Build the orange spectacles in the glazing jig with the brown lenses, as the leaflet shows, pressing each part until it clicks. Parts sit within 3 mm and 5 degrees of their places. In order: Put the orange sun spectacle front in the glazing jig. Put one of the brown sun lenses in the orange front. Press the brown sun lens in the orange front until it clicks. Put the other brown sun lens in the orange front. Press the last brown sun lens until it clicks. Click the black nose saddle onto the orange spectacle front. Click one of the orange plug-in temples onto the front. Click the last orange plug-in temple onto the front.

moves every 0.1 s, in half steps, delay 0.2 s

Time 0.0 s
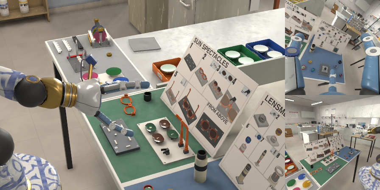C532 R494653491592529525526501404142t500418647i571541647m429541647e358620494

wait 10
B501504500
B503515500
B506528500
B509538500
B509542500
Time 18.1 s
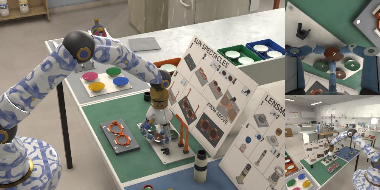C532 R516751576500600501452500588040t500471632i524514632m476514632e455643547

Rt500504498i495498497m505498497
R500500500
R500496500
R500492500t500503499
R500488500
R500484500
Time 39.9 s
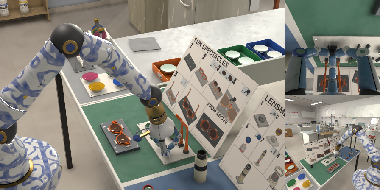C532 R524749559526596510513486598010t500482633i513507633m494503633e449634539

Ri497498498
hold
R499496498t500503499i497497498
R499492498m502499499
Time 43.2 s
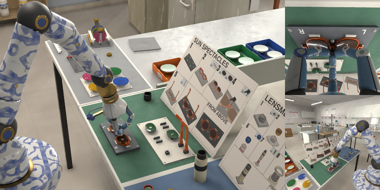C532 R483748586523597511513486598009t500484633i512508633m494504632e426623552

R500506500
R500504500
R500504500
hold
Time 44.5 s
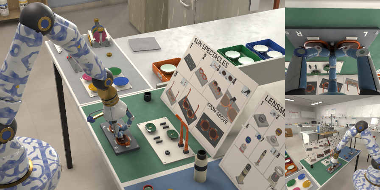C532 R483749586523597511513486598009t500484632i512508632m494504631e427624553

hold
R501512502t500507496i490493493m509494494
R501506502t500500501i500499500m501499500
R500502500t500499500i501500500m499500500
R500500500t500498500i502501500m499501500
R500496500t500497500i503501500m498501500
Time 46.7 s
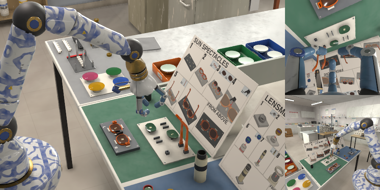C532 R512716574521597509551481584030t500477633i520512633m480511633e431623545

R572494473491512525500
R559502475493508517500
R543508482496502509500
R522506491
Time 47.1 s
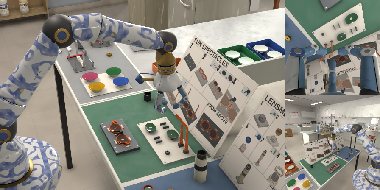C532 R526713568502600501561498579030t500477633i520512633m480511633e448636548

hold
hold
hold
R505514502t500505500i496497500m504498500
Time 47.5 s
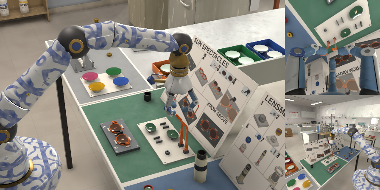C532 R530714566500600500561500579030t500477633i520512633m480511633e452640548

R512532505502502499500
R520552508t500505500i496497500m504498500
R523564508499502498500t500501499i497499499m503499499
R522568507t500506496i492496494m508495494
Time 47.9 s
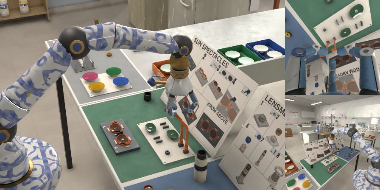C532 R531717567500600500562500579024t500480633i517510633m483510633e453641549

R514568506t500500499i498499499m502499499
R508558502t500505498i493496496m507496496
R503544501t500498502i503502503m497502503
R500522500
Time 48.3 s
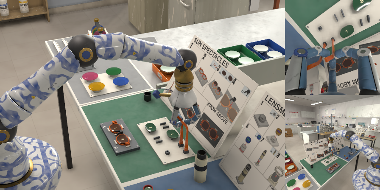C532 R536732568500600500563500578013t500484631i512507630m488507630e459650551

R500506500
hold
hold
hold
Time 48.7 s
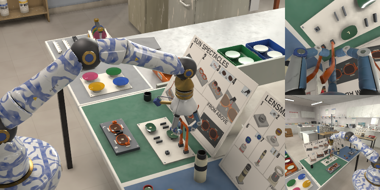C532 R536737568501600500562500578017t500483632i514508632m486508632e459651551

hold
hold
Rt500502500i499499500m501499500
Rt500505500i496498500m504498500
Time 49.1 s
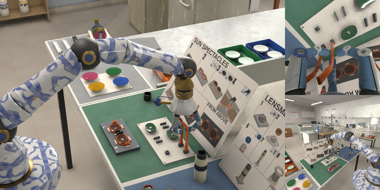C532 R536737568501600500562500578018t500483632i514509632m486508632e459650551

hold
Rt500504500i496498500m504498500
Rt500504500i496497500m504498500
Rt500504500i496497500m504498500
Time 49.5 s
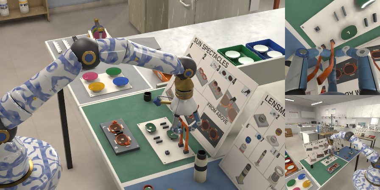C532 R536737568501600500562500578011t500487632i512507632m488507632e459650551

Rt500499500i500499500m504497500
Ri501500500m504497500
Rt500504497i494496496m504497497
Rt500515490i482490485m514492486
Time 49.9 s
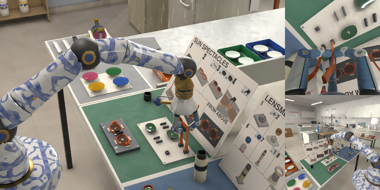C532 R536737568501600500562500578005t500489633i510506633m493504633e459650551

Rt500519486i476487477m520489478
R500498500
R500494500i477486476m520488478
R501488502t500518485i476485475m521488477
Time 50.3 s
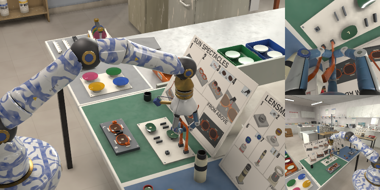C532 R536737568501600500562500578002t500490632i509506633m494504632e459650551

R501482502i476485474m521487476
R500476500t500519484i475485473
R499474498m522487475
R499476498t500520483i474484472m522487474
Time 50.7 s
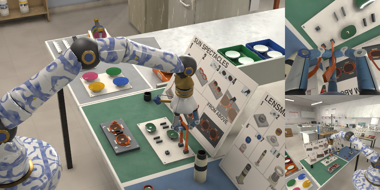C532 R536734569501600500562500578002t500490632i509506633m494504632e459649551

R500480500t500520482i474484471m523487473
R500488500t500521482i474484470m523486473
Rt500521481i473483469m524486472
Ri473483468m524486471
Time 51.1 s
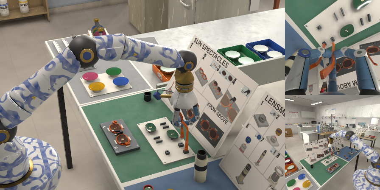C532 R536730568501600500562500578002t500490633i509506633m494504632e458648550

Rt500522480
R498498501t500522479i472483466m525485469
R491488505502500499500t500523478i472482465
R481474510502498495500i471482464m526485468
R463466520506498486500
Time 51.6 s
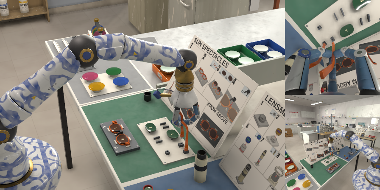C532 R536729568501600500562500578002t500490633i509506633m494504632e458648550

R446466526510498476500
R435472530512498471500
R435478530513498468500
R435486530517496468500
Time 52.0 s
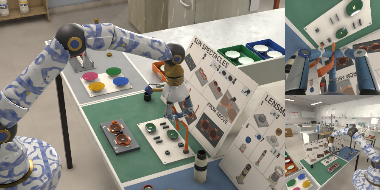C532 R529723572511599504561490579002t500490633i509506633m494504632e448636550

R430490530518496470500
R422494537516496475500t500524476m526485469
R412498544514494484500
R411502545504494500500
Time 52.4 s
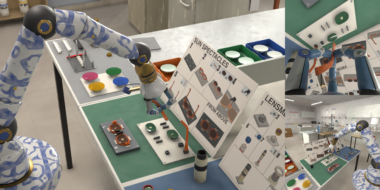C532 R514720580535592517554465577002t500490633i509505633m494504632e425620544

R417506544496494518500
R428510543486496530500
R440512536481498533500
R445514533478498532500e510518544
